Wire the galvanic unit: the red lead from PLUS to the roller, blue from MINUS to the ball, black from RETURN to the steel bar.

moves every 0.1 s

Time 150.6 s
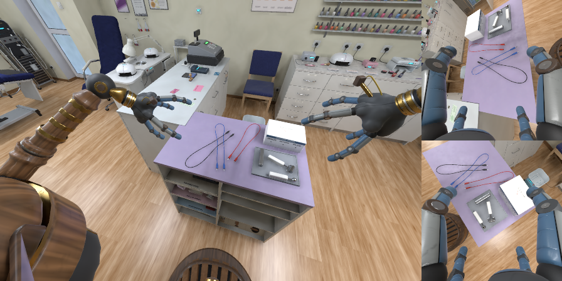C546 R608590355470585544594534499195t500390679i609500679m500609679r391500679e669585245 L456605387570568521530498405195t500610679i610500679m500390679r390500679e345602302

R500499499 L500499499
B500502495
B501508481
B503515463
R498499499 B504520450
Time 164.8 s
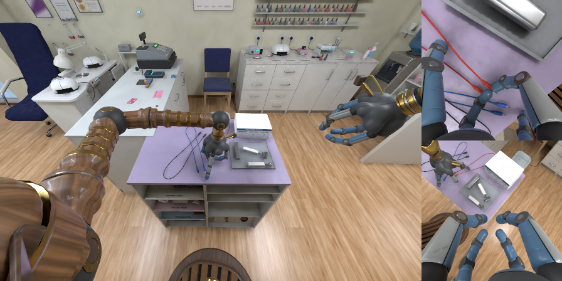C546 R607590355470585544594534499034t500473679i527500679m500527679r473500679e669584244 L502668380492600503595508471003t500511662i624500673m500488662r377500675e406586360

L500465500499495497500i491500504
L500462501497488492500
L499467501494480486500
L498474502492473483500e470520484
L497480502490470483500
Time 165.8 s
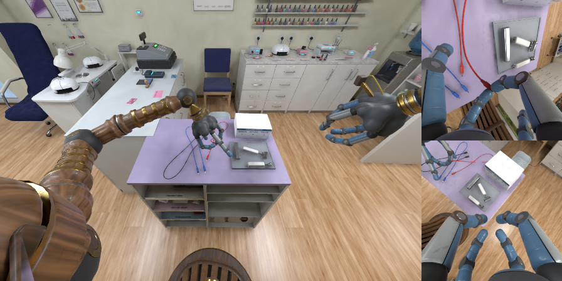C546 R607590355470584544594534499034t500473679i527500679m500527679r473500679e669585244 L505641383548587487571471564003t500511662i616500676m500488662r377500675e382599345

R495502502 L502487504482472486500
R490507508499501501500 L504487505480473487500
R483514515497502504500 L505489505479473487500e497531482
R477520521494503508500 L506491507479474487500
R474523524490505513500 L507494508479475487500
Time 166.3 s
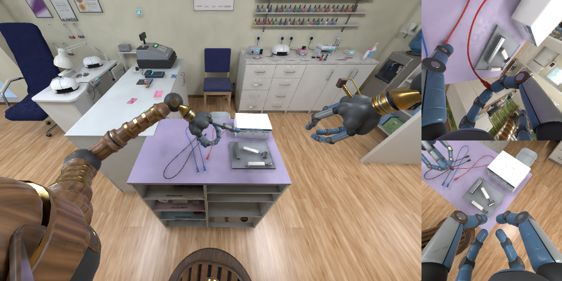C546 R599597363463584539590543492034t500473679i527500679m500527679r473500679e667587252 L509634387574566489521493597003t500511662i616500676m500488662r377500675e377615335

R473523525488506517500 L508495508478475487500
R474522524487507519500e488521528 L509496507477475486500
R476522522487508521500 L510497507477476486500
R476522521488508521500 L510498507477477486500
R476523522489507521500 L511500507477477486500
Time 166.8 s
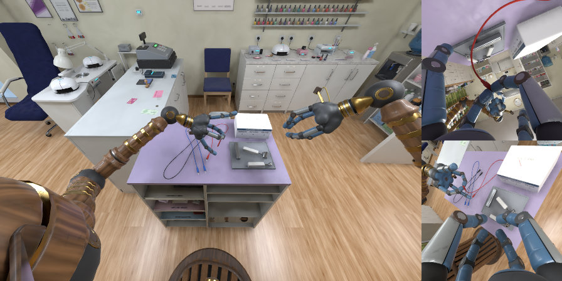C546 R586609375439575526568566469034t500473679i527500679m500527679r473500679e660601267 L515632391589545501482533593003t500511662i616500676m500488662r377500675e379631323

R476523522490507522500 L510501508476477485500
R476523522490508522500 L510501508476478484500e516535473
R475523522490508522500 L510502507476479483500
R475523522491508523500 L511503507476479482500
R476524522492508523500e472541505 L511504507477480482500
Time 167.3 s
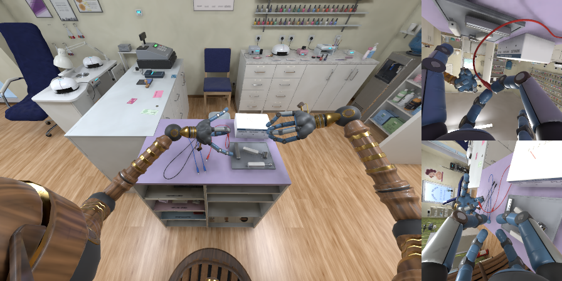C546 R572622388415548523530579447034t500473679i527500679m500527679r473500679e647622274 L522633397595522524468578554003t500511662i616500676m500488662r377500675e387650307

R476524521493508523500e470539503 L512505507478481481500
R476523520494508523500e467540502 L511507507478481481500
R474523521494508522500 L511509507480483482500e541533466
R473525523495508522500 L511511507484485483500e544529467
R473525523496507519500 L510514506487488486500e544523469
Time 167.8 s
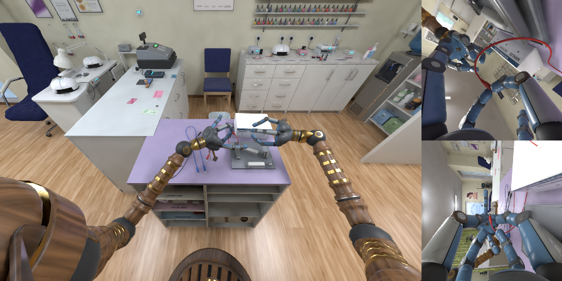C546 R558634401406511532487575435034t500473679i527500679m500527679r473500679e628643276 L528636403587504550490599510003t500511662i616500676m500488662r377500675e408668289

R475522521498505512500 L508516504491491490500e534516476
R479516517499503506500 L505514503495494494500e521509486
R486509510500502503500 L502509501e510504495
R494503504 L500505500e503501500
R498501501 Le500499502
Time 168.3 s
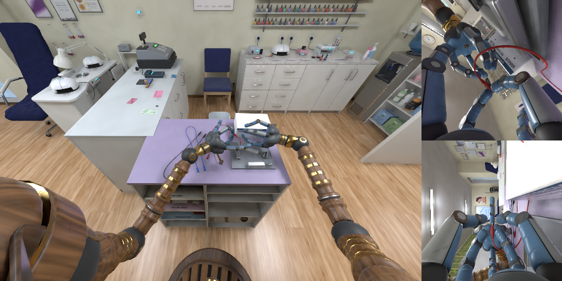C546 R549642409407500536474571434034t500473679i527500679m500527679r473500679e619649279 L531643405582500557500600500003t500511662i616500676m500488662r377500675e418673281

hold
hold
hold
R493499495
R486499491
R479500486
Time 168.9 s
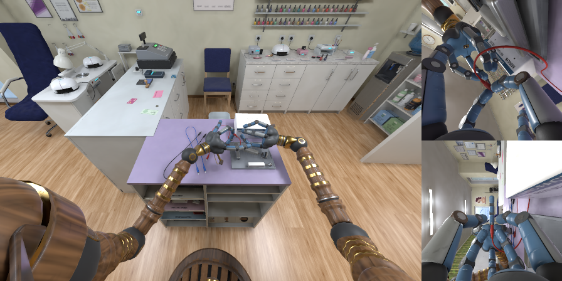C546 R545643408407500536474571434034t500473679i527500679m500527679r473500679e617651278 L531643405582500557499600500003t500511662i616500676m500488662r377500675e418673281

R474500483
R476500484501499501500
R483499488
R490499492500500500500
R495499495
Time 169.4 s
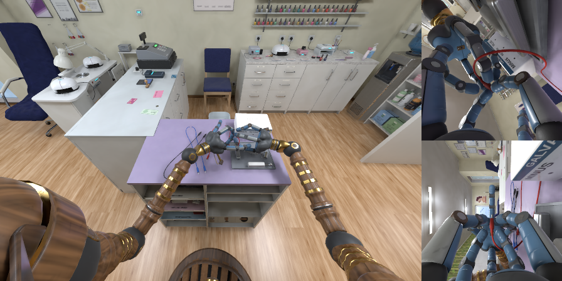C546 R535643401407499536474571435034t500473679i527500679m500527679r473500679e613656273 L531643405582500557499600500003t500511662i616500676m500488662r377500675e418673281

R497499497
hold
Rt500502500i498500500m500498500r502500500
Rt500505500i496500500m500496500r504500500
Rm500496500
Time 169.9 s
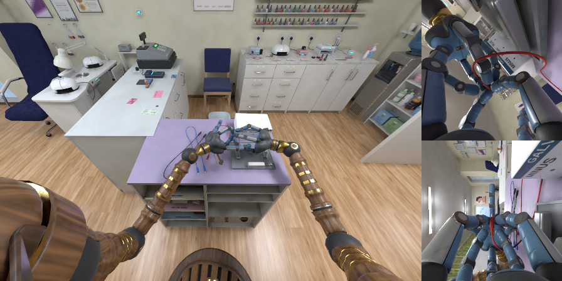C546 R535643401407499536474571435031t500475679i526500679m500525679r475500679e613656272 L531643405582500557499600500003t500511662i616500676m500488662r377500675e418673281

Rt500505500i495500500m500495500r505500500
Rt500505500i495500500m500495500r505500500
Rt500505500i495500500m500495500r505500500
Rt500505500i495500500m500495500r505500500
Rt500505500i495500500m500495500r505500500
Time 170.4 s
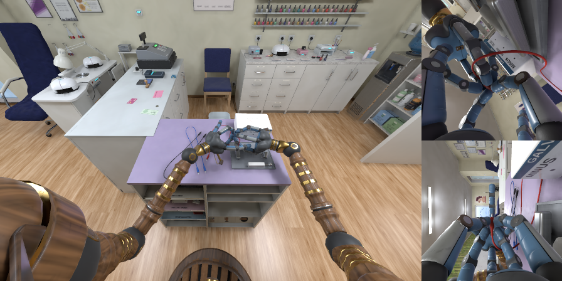C546 R535643401407499536474571435015t500484679i518500679m500518679r482500679e613656272 L531643405582500557499600500003t500511662i616500676m500488662r377500675e418673281

Rt500505500i495500500m500495500r505500500
Rt500505500i494500500m500495500r505500500
Rt500505500i494500500m500499500r506500500
Rt500500499i493500499r501500499
Rt500499499i491501498
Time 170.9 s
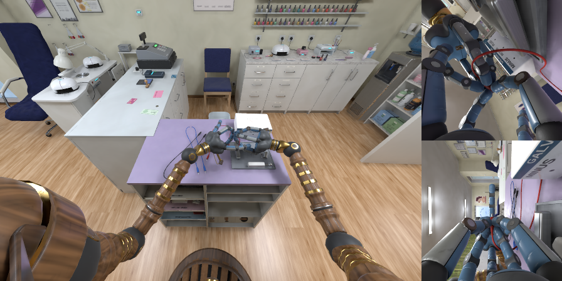C546 R535643401407499536474571435009t500488679i514499681m500516680r485500680e613656272 L530643405582500557499600500003t500511662i616500676m500488662r377500675e418673281

Ri490501499
Rt500501500m500497499r503500499
Rt500505498i490501494m500491496r509500496
Rt500509495i485501488m500486492r515500492
Rt500511494i481501486m500482490r519500490
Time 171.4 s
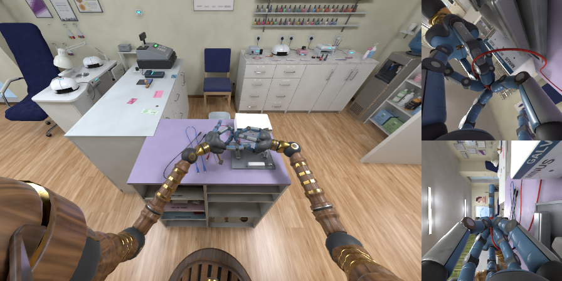C546 R535643401407499536474571435006t500489678i511499681m500514679r485500680e613656272 L530643405582500557499600500003t500511662i616500676m500488662r377500675e418673281

hold
Rt500508496i484501490m499486492r516501491
Rt500509495i482501489m499484491r517501490
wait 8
Lt500494496i499500501m500510493r495500497
Lt500498499i499500500m500504498r498500499
Lt500501500i500500499m500499500r499500500
Lt500502500i501500500
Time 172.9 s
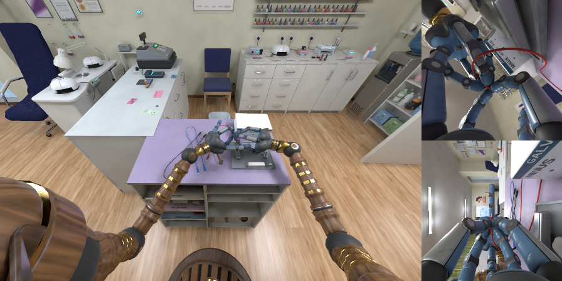C546 R535643401407499536474571435004t500490678i511499680m501513679r486499679e613656272 L530643405582500557499600500004t500511662i615500677m500488663r376500674e418673281

Lt500502500i501500500m500498500
Lt500503500m500497500r502500501
Lt500506500i509500495m500494500r493500496
Rt500507496i485501491m499486492r515501492 Lt500511500i517500491m501489500r486500490
Rt500505497i488501493m499489494r513501493 Lt500508500i517500490m501490500r484500489
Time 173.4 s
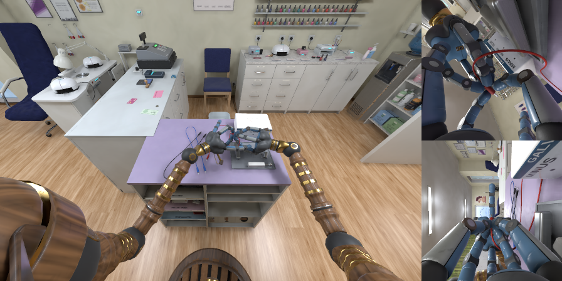C546 R535643401407499536474571435003t500491677i509500679m501513679r486499679e613656272 L531643405582500557499600500014t500517662i621500674m499483662r373500672e418673281

Lt500504501i515500490m500495501r491500493
Li513500491m500499501r493500495
Lm500501501r489500491
Li506500495m500501500
hold
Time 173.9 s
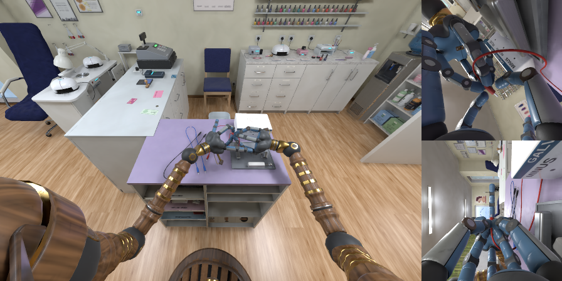C546 R535643401407499536474571435004t500490678i510500679m501513679r486499680e613656272 L531643405582500557499600500027t500523663i644500660m500477663r357500660e418673281

R500499499 Li503500497
R501496499 L498499497
R504491498501500499500 L496499496
R510484496503502496500 L492499493i505500496
R517478494505504493500e518492493 L486498490e494501490
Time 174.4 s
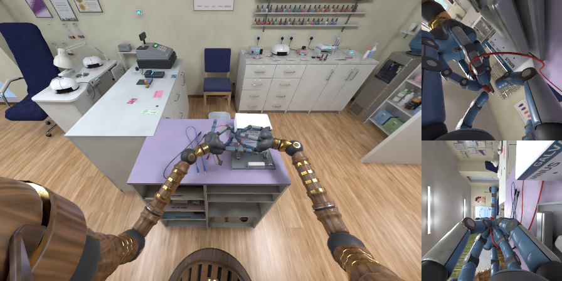C546 R537639400407501537475573436004t500490678i510501679m501513679r486499680e615655271 L529643404582500557500600500027t500523663i644500660m500477663r354500658e419674278

R523479492508506488500e523490488 L479495485i502500498e481498490
R526484492511508484500e522491483 L475492483499501501500t500498500m500502500
R522489493510508485500 L483488490498503503500t500499499m500502499e491498500
R515494495506506489500 L496486500497504504500t500496498i496500503m500506497r502500502e508500513
R513498496505505491500 L503486506497504505500t500499500i500500499m500501500r500500499e508498523
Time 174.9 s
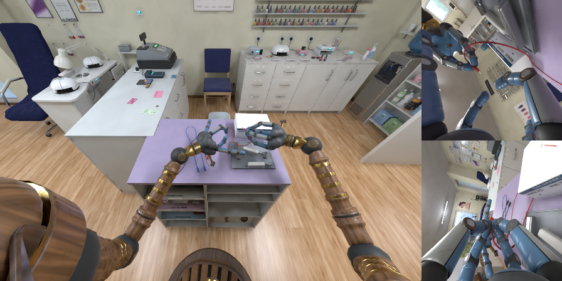C546 R550632398415516551487587452004t500490678i510500679m501513679r486499680e626651264 L521638400584505555496600498022t500521662i645500658m500479662r354500658e415673277

R512498496505504491500 L504485506497504505500t500497498i498500502m500505497r501500501e496492529
R512497495505504490500 L504484507497503505500t500500501i503500498m500499501r499500499
R514497494505506488500 L509488514497503506500t500498499i500500501m500503498r498500498
R516498494506507486500 L515493520496503506500t500496498i494500505m500506497r502500502
R519498494506507485500 L518496523496503506500t500501501i500500499m500499502r497500497
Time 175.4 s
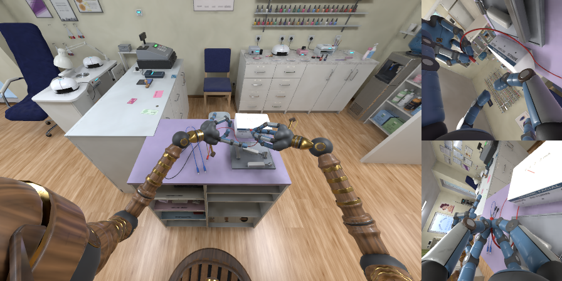C546 R558632396426527562502592462004t500490678i510501679m501513679r486499680e630649257 L526632407586518548484598491015t500518661i644500660m500483660r358500661e408665298

R522501493507508482500 L518498524497503505500i502500498e492472549
R525505491507510479500i487499493m499488493 L518500524498502504500m500495503
R525510491507511476500t500507496i485500491m499486492r515501491e500504483 L512502518499501503500
R523515492506511475500t500508496i484500491m499485492r516501491e478521487 L506503509
R518521493505512475500t500508495i483499490m499484491r517501490e461532491 L501502503
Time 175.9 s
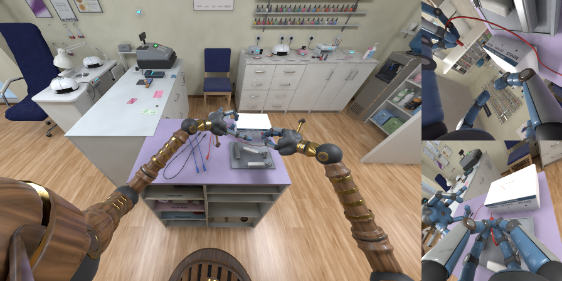C546 R571636392451542576530591470003t500490677i509500679m501513679r486499679e629653247 L534633417586526543477597488020t500520663i646500657m500480663r354500657e406654317

R513525495504513475500e464527492
R508529497502512475500e472519495
R504532499500512474500e474516499
R504536505500511477500e476514504
R504538514500509481500e477512509
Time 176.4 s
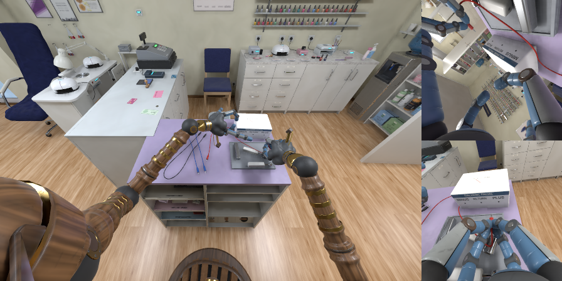C546 R580654393495551586564568464003t500491677i509500679m501513679r486498679e613664243 L535633418586526544477597488021t500520663i646500657m500480663r354500657e407654317

R503529524499506488500e474511518
R501516530e472510526
R500507524e478507522
R499503513e486504513
R499500505e493501506
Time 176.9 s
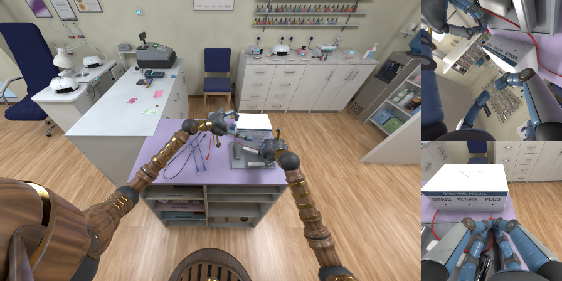C546 R582663405504552585569560460003t500491677i509500679m501513679r486498679e602668252 L535633417586526544477597488021t500520663i646500657m500480663r354500657e407654316

Rt500507496i486500491m499487492r515502491
Rt500505497i488500493m499489494r513502493
hold
hold
hold
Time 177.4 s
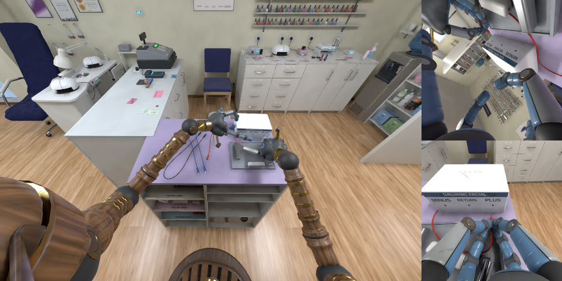C546 R582663405504552585569561460003t500490677i509500679m501513679r486498680e601668252 L535633417586526544477597488021t500520663i646500657m500480663r354500657e407654316

R500499502502500500500e495502501
R502499505504500500500e489505500
R502499507505500499500t500506497e486506499
R502499509506500499500e486505499
R501499507505500500500e491503499
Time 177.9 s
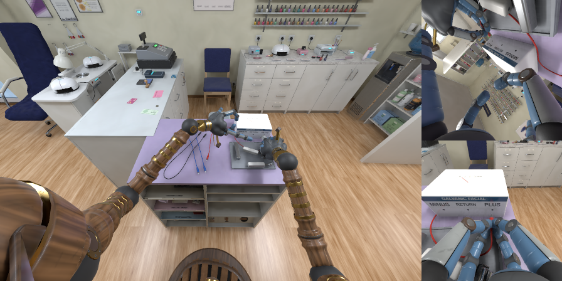C546 R583662409505547588569562463003t500490678i509499679m501513679r486499680e595671252 L535633417586526544477597488021t500520663i646500657m500480663r354500657e407654317

R501499503504500500500
hold
hold
hold
R500500500502499500500
